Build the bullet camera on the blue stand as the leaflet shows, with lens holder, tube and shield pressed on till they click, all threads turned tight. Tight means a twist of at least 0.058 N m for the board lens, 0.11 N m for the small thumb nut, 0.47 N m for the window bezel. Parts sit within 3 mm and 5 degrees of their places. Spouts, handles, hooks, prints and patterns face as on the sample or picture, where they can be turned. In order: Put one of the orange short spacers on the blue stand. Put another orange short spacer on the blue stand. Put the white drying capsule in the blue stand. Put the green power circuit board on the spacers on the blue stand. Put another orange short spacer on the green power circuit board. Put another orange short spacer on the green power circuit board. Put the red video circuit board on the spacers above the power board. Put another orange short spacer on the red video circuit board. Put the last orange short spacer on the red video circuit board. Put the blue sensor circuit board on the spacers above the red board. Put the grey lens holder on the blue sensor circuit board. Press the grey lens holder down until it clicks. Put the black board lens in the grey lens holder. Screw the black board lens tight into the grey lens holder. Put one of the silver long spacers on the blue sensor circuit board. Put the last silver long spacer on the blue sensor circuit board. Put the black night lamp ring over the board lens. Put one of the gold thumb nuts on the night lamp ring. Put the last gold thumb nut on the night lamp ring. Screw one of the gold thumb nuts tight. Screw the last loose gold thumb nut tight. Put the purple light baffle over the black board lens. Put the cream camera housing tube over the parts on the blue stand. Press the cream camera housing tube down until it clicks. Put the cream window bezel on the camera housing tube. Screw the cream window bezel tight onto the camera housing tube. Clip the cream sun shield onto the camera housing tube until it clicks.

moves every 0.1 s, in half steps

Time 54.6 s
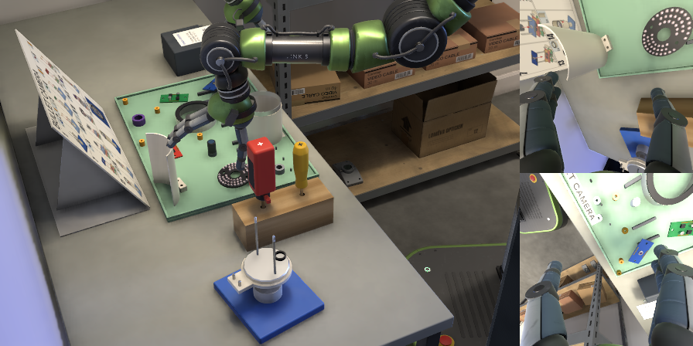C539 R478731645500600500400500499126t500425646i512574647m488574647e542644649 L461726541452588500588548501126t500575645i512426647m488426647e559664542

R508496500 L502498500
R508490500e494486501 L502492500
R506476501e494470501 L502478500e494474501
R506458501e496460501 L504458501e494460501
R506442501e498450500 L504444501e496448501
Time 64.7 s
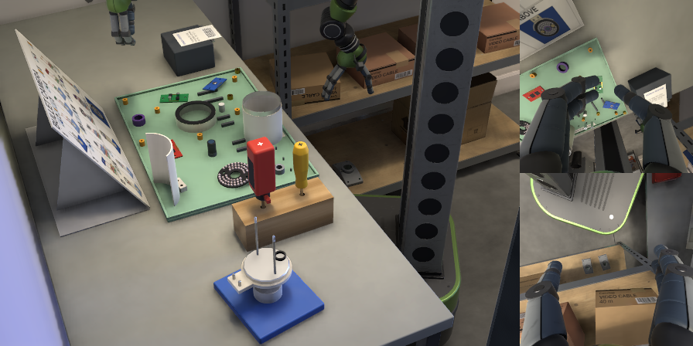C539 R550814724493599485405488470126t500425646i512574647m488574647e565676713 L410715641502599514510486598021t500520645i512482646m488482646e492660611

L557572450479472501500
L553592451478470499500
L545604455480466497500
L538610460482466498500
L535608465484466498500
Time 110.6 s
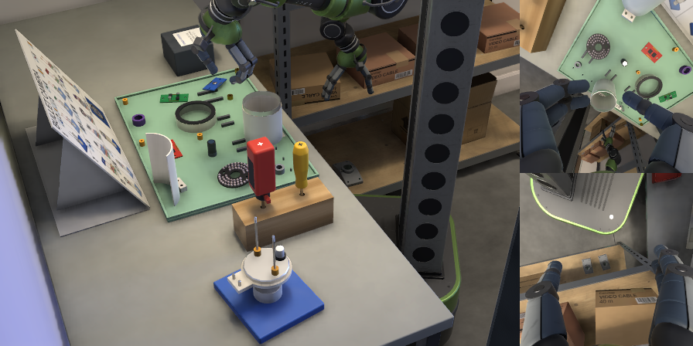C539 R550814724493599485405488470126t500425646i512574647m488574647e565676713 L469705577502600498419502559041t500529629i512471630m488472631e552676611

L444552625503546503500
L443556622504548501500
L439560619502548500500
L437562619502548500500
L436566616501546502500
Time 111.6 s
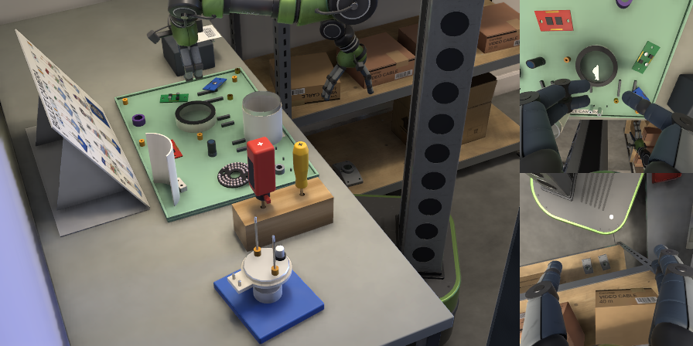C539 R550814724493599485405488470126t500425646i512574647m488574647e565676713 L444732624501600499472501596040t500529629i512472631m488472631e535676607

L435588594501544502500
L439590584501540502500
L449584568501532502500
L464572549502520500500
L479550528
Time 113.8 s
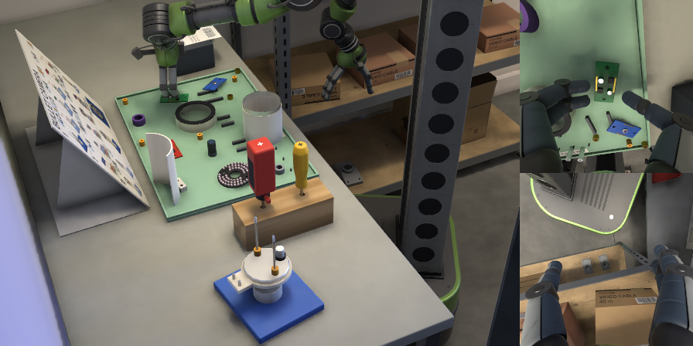C539 R550814724493599485405488470126t500425646i512574647m488574647e565676713 L431755642500600500499500600040t500529629i512472631m488472631e512670612

L505530497
L502526499
L502522499
L502514500
hold
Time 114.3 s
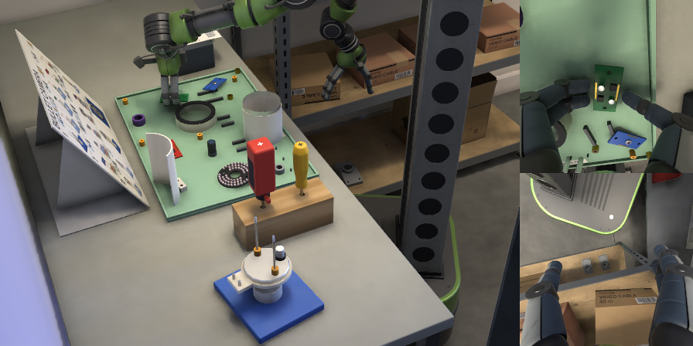C539 R550814724493599485405488470126t500425646i512574647m488574647e565676713 L431760641500600500499500600040t500529629i512472631m488472631e510669612

hold
Lt500501500
Lt500495500i500505500m500505500
hold
Li500505500m500505500
Lt500495500i500505500m500505500
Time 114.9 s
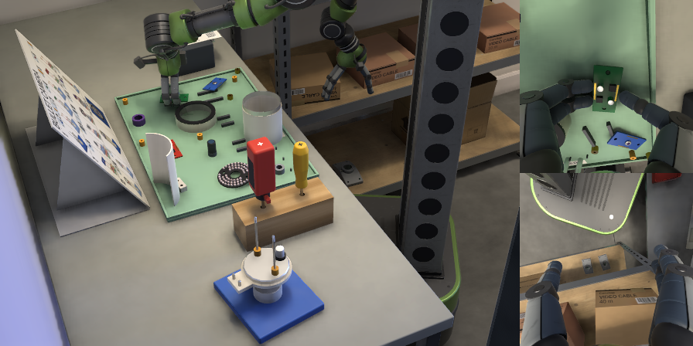C539 R550814724493599485405488470126t500425646i512574647m488574647e565676713 L431760642500600500499500600032t500525629i512476631m488476631e509669612

Lt500495500i500505500m500505500
Li500505500m500505500
Lt500500501i500501500m500501500
Lt500499499i500501499m500501499
Lt500498499i500502499m500502499
hold
Lt500497499i500503499m500503499
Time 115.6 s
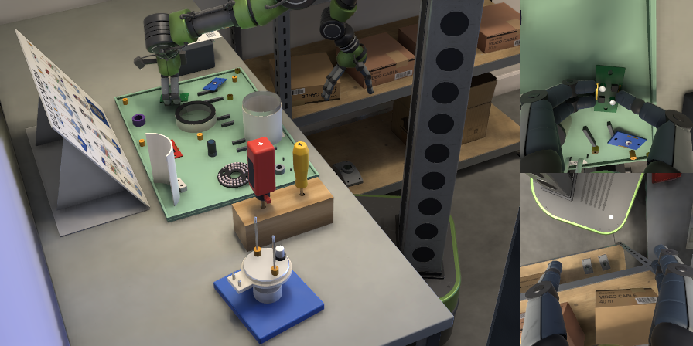C539 R550814724493599485405488470126t500425646i512574647m488574647e565676713 L431760641500600500499500600024t500521628i512480630m488480630e509669612

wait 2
L502492499
L502484499
L501472496500498500500
L500462490500494500500
L501446469500484500500
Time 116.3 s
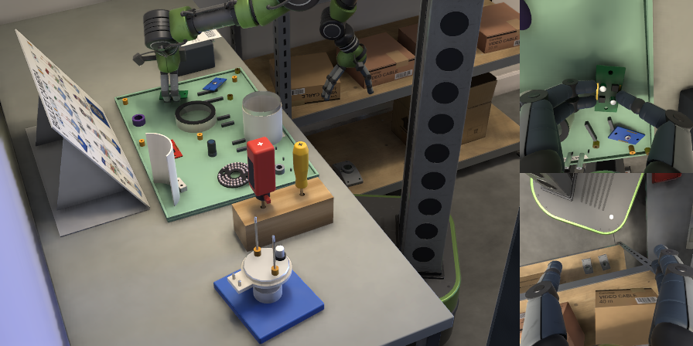C539 R550814724493599485405488470126t500425646i512574647m488574647e565676713 L431757641500600500498500600024t500521629i512480630m488480630e512670612

L503432445500474500500
L503422417500466502500
L504418396500460500500
L505420382500458500500
L506422376500456500500
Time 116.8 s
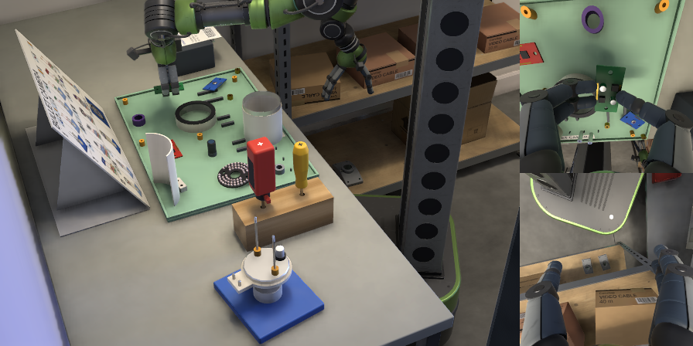C539 R550814724492599485405488470126t500425646i512574647m488574647e565676713 L431742625500600500475499597024t500521629i512480630m488480630e521673607

L507428372500456500500
L510432369498456500500
L513436367498456500500
L515438366498456500500
L517442364498456500500
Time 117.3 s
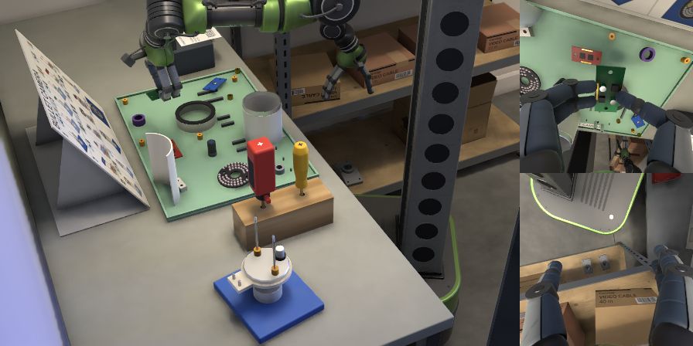C539 R550814724493599485405488470126t500425646i512574647m488574647e565676713 L433729598499600500447499585024t500521629i512480630m488480630e527675603

L521444365500456500500
L526448364500456500500
L528448365498456500500
L530452363498456500500
L532454364498454500500
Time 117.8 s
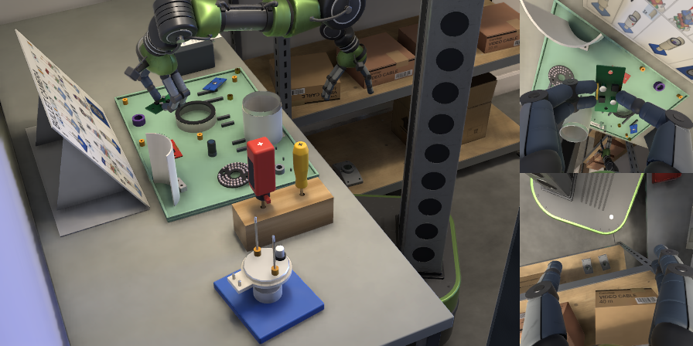C539 R550814724493599485405488470126t500425646i512574647m488574647e565676713 L437718571499600501424499564024t500521629i512480630m488480630e527674598

L536458365498454500500
L540460364498454500500
L546464365498454500500
L548464363498454500500
L554468367500454500500
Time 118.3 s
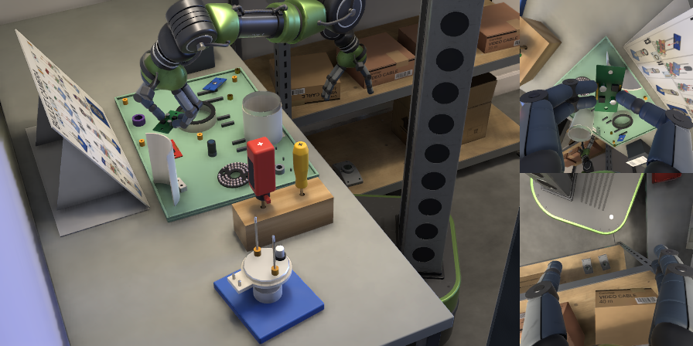C539 R550814724493599485405488470126t500425646i512574647m488574647e565676713 L445711543500600500407500537024t500521629i512480630m488480630e526673591

L556472367500454500500
L562476369500452500500
L565480369498452500500
L571482371498452500500
L575486374498452500500
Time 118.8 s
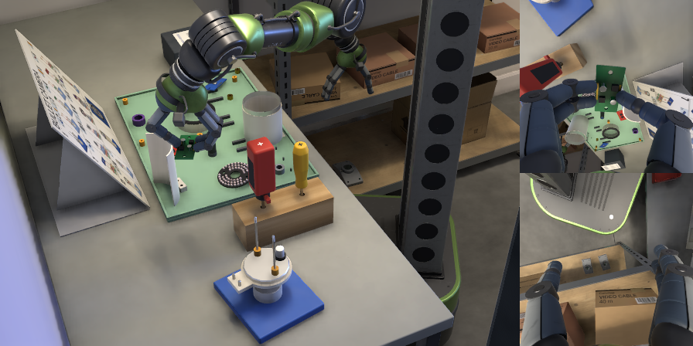C539 R550814724493599485405488470126t500425646i512574647m488574647e565676713 L457706516499600500400499504024t500521629i512480630m488480630e526671581

L580492377498452500500
L585498380498450500500
L590504386498450500500
L593512390498450500500
L595522399498452500500
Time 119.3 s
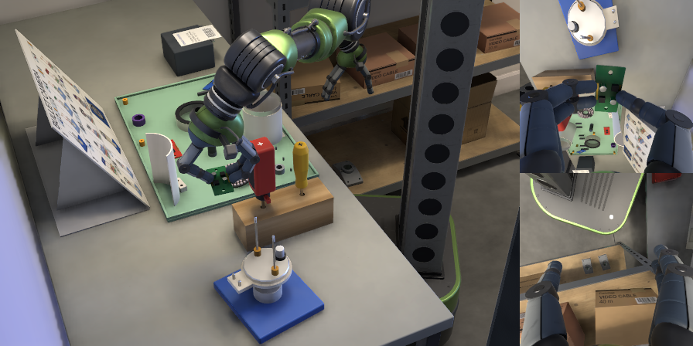C539 R550814724493599485405488470126t500425646i512574647m488574647e565676713 L473706491499600500405500470024t500521629i512480630m488480630e528668572

L592534413498454500500
L575540435498462500500
L553540459498472500500
L531528481498484500500
L514514493
